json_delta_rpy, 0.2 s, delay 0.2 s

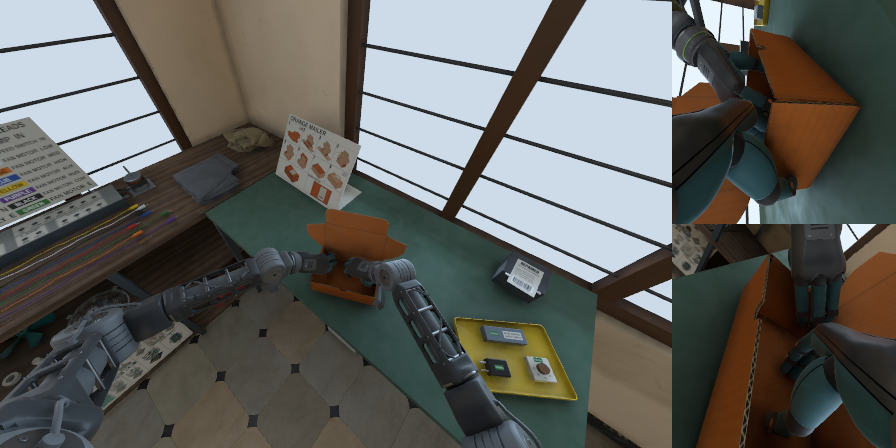R 579 125 18, 20 -1 -98, 15 99 2, 51, tips 14 16 124, 20 82 125, 4 83 125, -13 83 121. L 577 264 41, 70 15 -70, -24 97 -3, 23, tips 14 -30 122, 20 -68 124, 4 -69 124, -12 -68 122. Base. Camera 230 36 726, 58 29 -76, 45 -89 0

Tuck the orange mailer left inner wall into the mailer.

{"right": {"grip": 0.58}, "left": {"position": {"x": 0.1, "y": 1.1, "z": -0.8}, "grip": 0.04, "thumb": {"thumb_x": -0.4, "thumb_y": -1.1, "thumb_z": -0.4}, "index": {"index_x": -0.4, "index_y": 2.1, "index_z": -0.3}, "middle": {"middle_x": 0.0, "middle_y": 1.4, "middle_z": 0.0}}}
